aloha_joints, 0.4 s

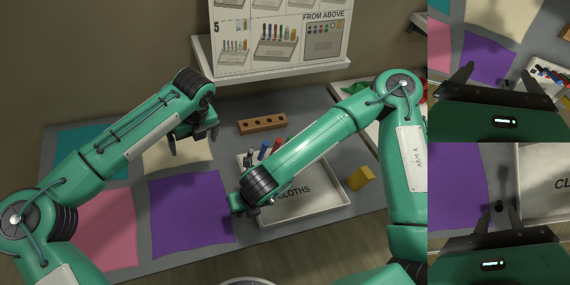R joints 111 27 -112 130 -88 70 -70, 406 -69 860, 8 -1 -100, -18 -98 -1, 43. L joints 102 17 -86 87 101 -98 71, 591 11 1008, 0 0 -100, 0 -100 0, 110. Torso joints 517. Base. Camera 220 166 1601, 49 -29 -82, -43 -90 6
[1.785, 0.302, -1.497, 1.518, 1.768, -1.717, 1.238, 1.00, 1.934, 0.465, -1.956, 2.263, -1.535, 1.223, -1.221, 0.39, 0.517, 0.000, 0.000, 0.000]

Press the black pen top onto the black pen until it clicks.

[1.786, 0.302, -1.496, 1.518, 1.769, -1.718, 1.239, 1.00, 1.893, 0.451, -2.010, 2.250, -1.611, 1.185, -1.204, 0.32, 0.516, 0.000, 0.000, 0.000]
